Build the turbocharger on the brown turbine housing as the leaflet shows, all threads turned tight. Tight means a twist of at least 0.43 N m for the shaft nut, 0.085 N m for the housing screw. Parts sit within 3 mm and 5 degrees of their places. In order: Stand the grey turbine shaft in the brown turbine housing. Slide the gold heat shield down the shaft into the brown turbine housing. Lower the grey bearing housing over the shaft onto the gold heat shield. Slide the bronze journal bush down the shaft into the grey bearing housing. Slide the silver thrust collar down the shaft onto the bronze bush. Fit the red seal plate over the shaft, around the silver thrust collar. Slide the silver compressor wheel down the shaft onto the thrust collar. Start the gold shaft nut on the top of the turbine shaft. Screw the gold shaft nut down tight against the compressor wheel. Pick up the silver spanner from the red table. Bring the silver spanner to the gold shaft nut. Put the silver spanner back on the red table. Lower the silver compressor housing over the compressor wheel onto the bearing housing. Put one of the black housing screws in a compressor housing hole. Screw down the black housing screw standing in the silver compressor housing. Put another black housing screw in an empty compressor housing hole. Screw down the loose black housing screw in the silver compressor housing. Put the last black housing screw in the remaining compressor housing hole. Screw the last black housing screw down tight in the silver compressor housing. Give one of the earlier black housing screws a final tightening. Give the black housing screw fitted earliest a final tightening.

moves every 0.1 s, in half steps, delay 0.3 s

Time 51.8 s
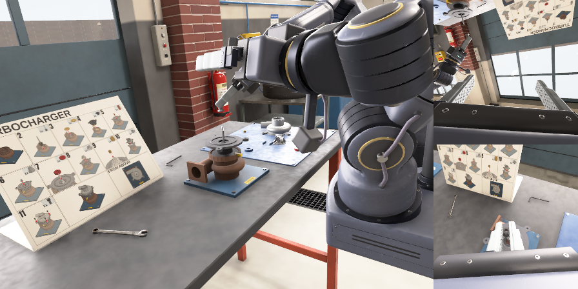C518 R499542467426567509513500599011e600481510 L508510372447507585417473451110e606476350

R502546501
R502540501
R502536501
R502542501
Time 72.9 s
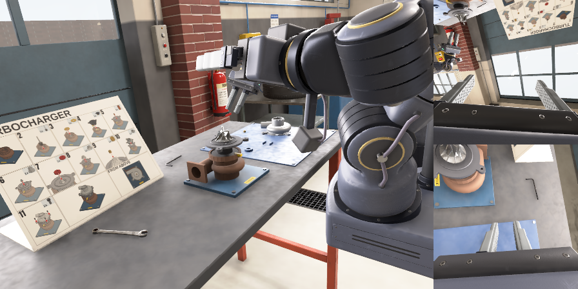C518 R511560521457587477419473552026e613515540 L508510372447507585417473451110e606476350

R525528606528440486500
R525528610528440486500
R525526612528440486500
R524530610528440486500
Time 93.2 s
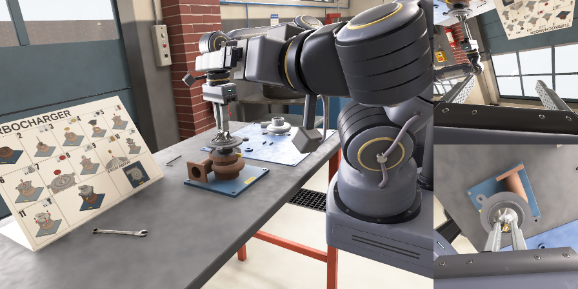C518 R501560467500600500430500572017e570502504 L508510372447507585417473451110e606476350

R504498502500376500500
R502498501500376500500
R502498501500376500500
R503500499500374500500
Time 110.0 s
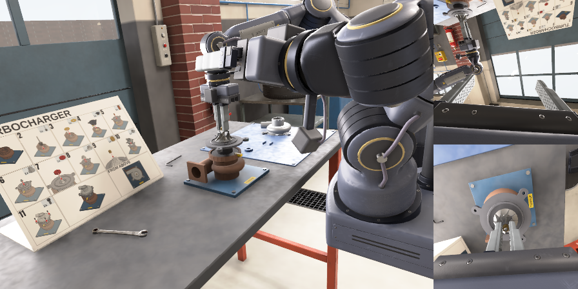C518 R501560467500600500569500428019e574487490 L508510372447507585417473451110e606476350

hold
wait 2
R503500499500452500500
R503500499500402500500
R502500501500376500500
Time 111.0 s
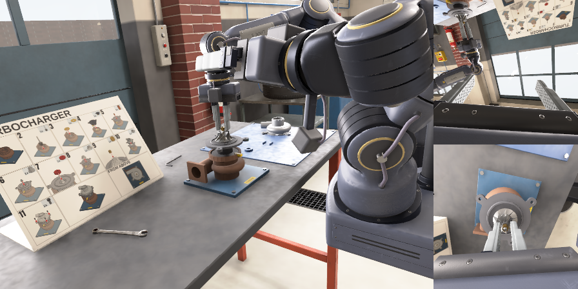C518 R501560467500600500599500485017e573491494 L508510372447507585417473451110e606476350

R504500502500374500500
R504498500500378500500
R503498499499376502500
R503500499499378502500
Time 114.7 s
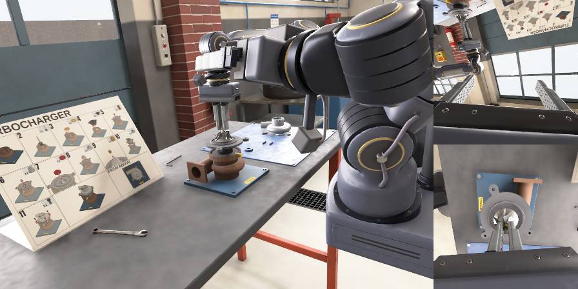C518 R501560467500600500425500566009e570502504 L508510372447507585417473451110e606476350

R504498502500624500500
R502498501500620500500
R502498501500622500500
R502498501503622499500
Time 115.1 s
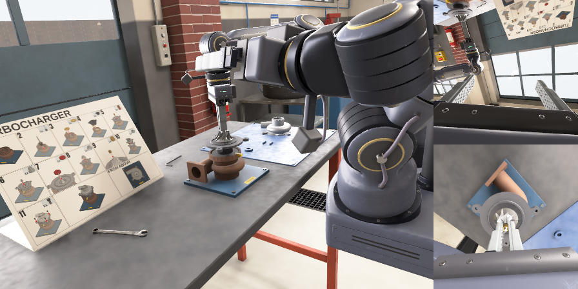C518 R501560467500600499499501600009e571499502 L508510372447507585417473451110e606476350

R504498502503620499500
R504498502500622500500
R504498502500620500500
R504498502501620498500
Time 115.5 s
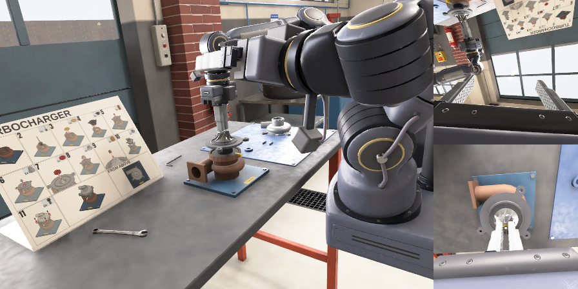C518 R501560467500600500575500566009e572495499 L508510372447507585417473451110e606476351

R503498499501622498500
R504498502501620498500
R504498502500616500500
R504498502500576500500
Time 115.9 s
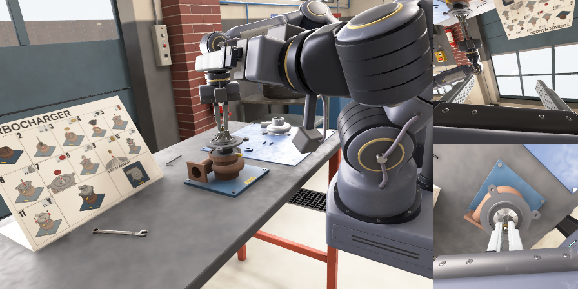C518 R501560467500600500599500489009e573491495 L508510372447507585417473451110e606476350

hold
R503498499
R503498499500502500500
hold
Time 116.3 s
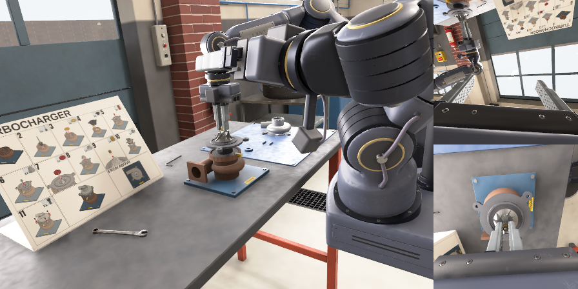C518 R501560467500600500579500439010e574488492 L508510372447507585417473451110e606476350

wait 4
R503498499
hold
hold
R503498499500502500510
R503498499500502500507
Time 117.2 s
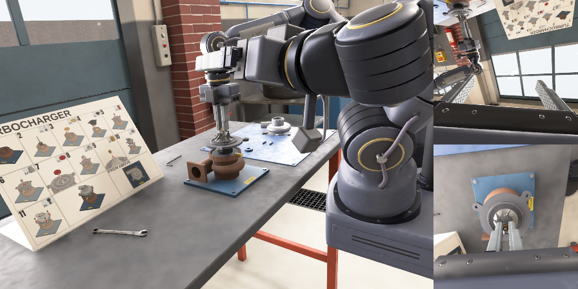C518 R501560467500600500579500438010e574488492 L508510372447507585417473451110e606476350

hold
R504498500
hold
R504498502500500500500
hold
R502500501
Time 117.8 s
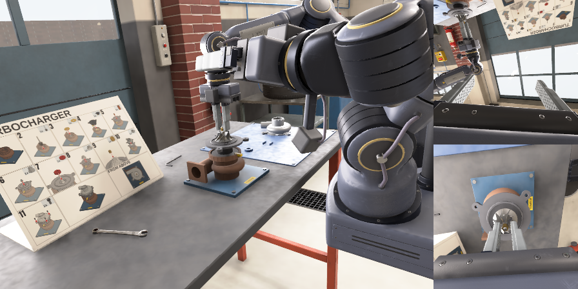C518 R501560467500600500579500438017e574488492 L508510372447507585417473451110e606476350

R502500501
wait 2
R504470502 L492490508492508503460
R506446507502498501540 L480488516484516508460
R522446535507492499540 L463516526472528514460
R542472570515486495540 L451552534466538518500
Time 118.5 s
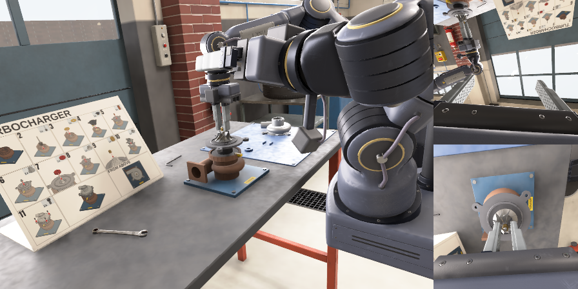C518 R501559467500600500579500438017e574488491 L508510372449508585417472452110e605476350

R555496597522482494540 L443572539458544522500
R557514602525480493540 L441576538458542522460
R561520603525478493540 L441576536458542522460
R561520603525478493540 L442576534458542522460
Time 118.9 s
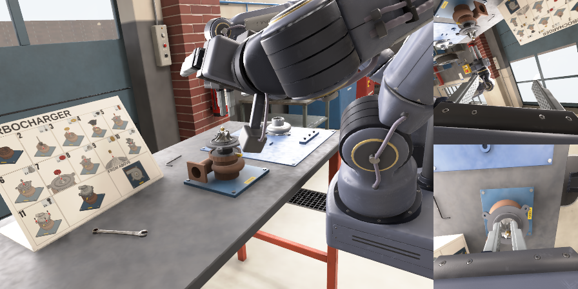C518 R508552479502600509584504445017e581483494 L498518378469523592413454482081e585472344

R562520606526480494540 L443576533456542523460
R561522603525480493500 L441576532456542523460
R561520603525478493500 L437576530456544523500
R559520603525478493500 L436578528458544522500
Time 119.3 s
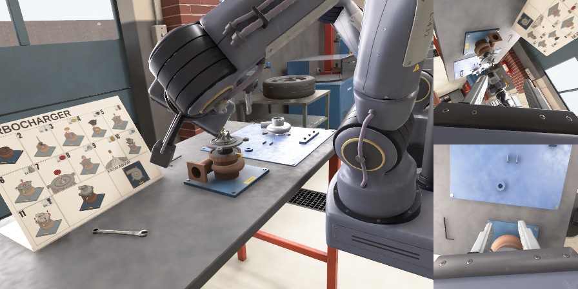C518 R519557500504596527591508459057e591480500 L485533385491547588422442524050e555466356

R561518603526480494500 L438576528458544522500
R560520601526480494500 L437576526458542523500
R561520603525478493500 L435574527458542523500
R559518603525478493500 L435574525458542523500
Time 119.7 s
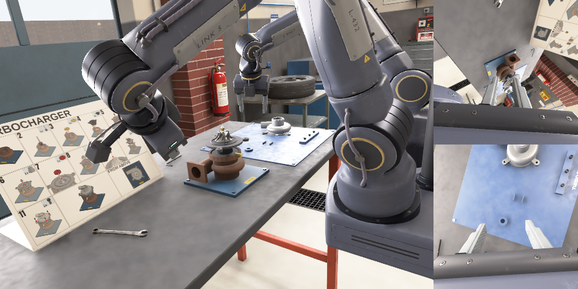C518 R531561521503590544596509475070e601477503 L472549391507571570445444562024e531469378

R557518602525480493500 L433572526458544523500
R558518600525480493500 L431572525458544523500
R558518600525478493500 L430570523458542523500
R556518599525478493500e528504521 L432568522458540523500
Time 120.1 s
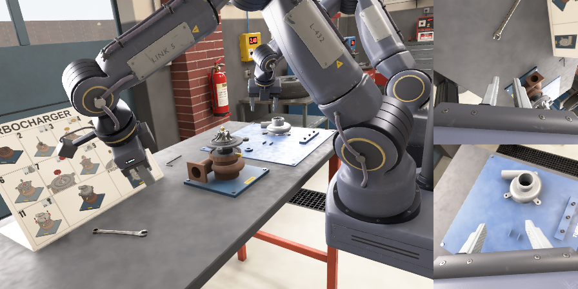C518 R543565542499580559599507492070e609475505 L458565397512590543477461589024e519477392

R556524595524480495500 L434570522460540522500
R550530588521482496500 L439574522464536519500
R533540557514488497500 L460568512475524513500
R517544527509494499500 L481556505488512508500
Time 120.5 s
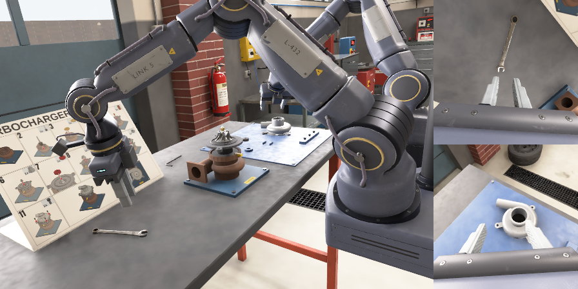C518 R554570563493569572600502507070e615476509 L444580402506599512510488599024e510488407

R505530504 L494530498
L501510498
hold
hold
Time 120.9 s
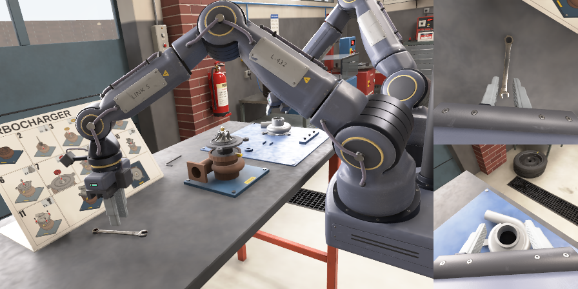C518 R558578571490564576599500513070e613480513 L438591404500600500522500598024e506496413

hold
hold
L503496499
R500498500 L503496497
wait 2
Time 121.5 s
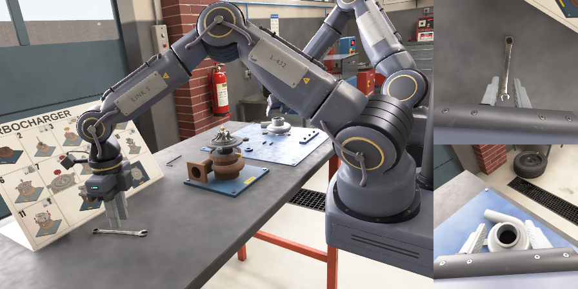C518 R558578571490564576599500513070e613480513 L438592404500600500521500598024e507495413

hold
L502512501e495514511
L502526501e491520511
L502534501
L501530498
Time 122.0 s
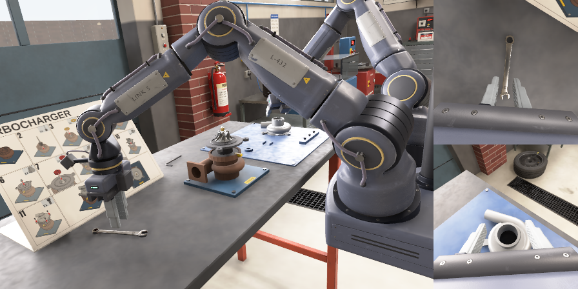C518 R558578571490564576599500513070e613480514 L438591403500600500521500598024e506496413

L503520499
L503510499
hold
hold
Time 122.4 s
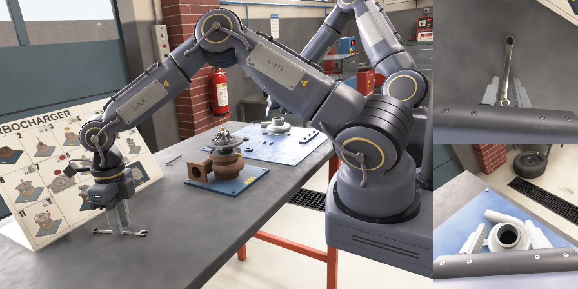C518 R558578571490564576599500513070e613480513 L438598404500600500521500598024e505499414

L501498498500500500476
hold
hold
hold
hold
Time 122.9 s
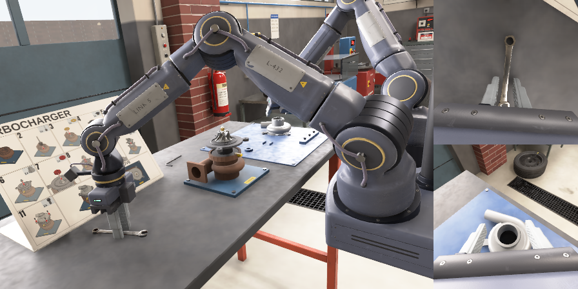C518 R558578571490564576599500513070e613480513 L438599404500600500521500598024e504499414

hold
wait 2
L502468501
L506436502500502500500
L515406511500512500500
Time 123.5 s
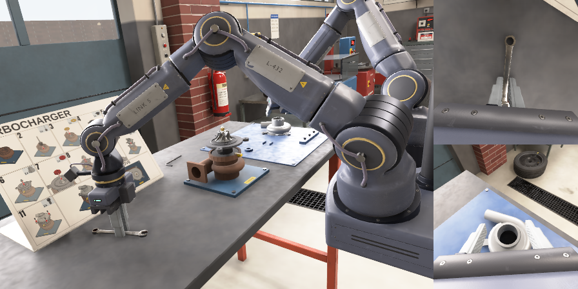C518 R558578571490564576599500513070e613480513 L438599404500600500521500598010e504499414

L528398521500526500500
L544408536500542500500e557440498
L558426548500556500500e563442500
L569446557500566500500
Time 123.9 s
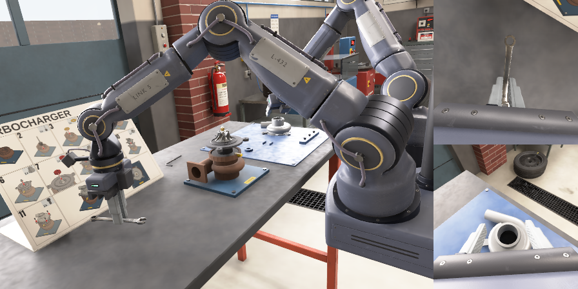C518 R558578571490564576599500513070e613480513 L440585405500600500527500596010e511490412

L571458558500568500500
L569466557498568499500
L567464556498568499500
L569464557500568500500
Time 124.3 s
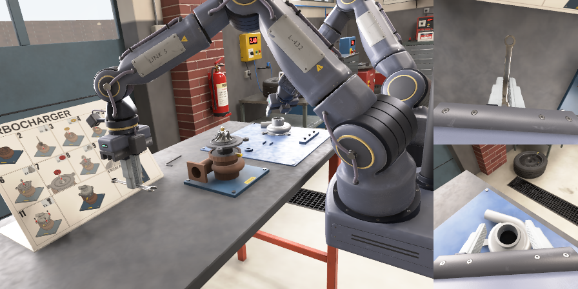C518 R558578571490564576599500513070e613480514 L452571415499600500562500578010e524478411

L568466555501566498500e546472483
L569466557501568498500
L569466557500568500500
L567466556500566500500
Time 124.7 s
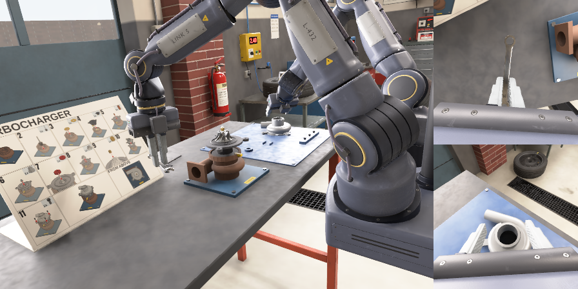C518 R558578571490564576599500513070e613480514 L465565427499600500591500541010e535471407

L567466556500566500500
L569464557501566498500
L568466555500566500500
L568466555500566500500e523492492
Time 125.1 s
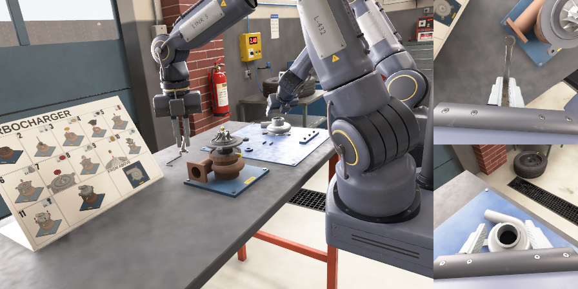C518 R558578571490564576599500513070e613480514 L479558439500600500600500493010e542467402

L570466555500566500500e522494498
L569464557501566498500
L567466556500566500500
L566468554500566500500
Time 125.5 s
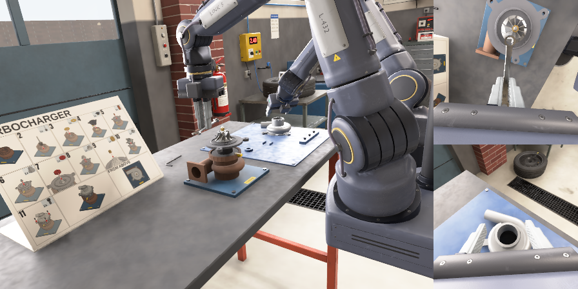C518 R558578571490564576599500513070e613480514 L493551450500600500586500448010e547465399

L568472555500566500500
L566490554501564498500
L560516549501558498500
L542546535500542500500
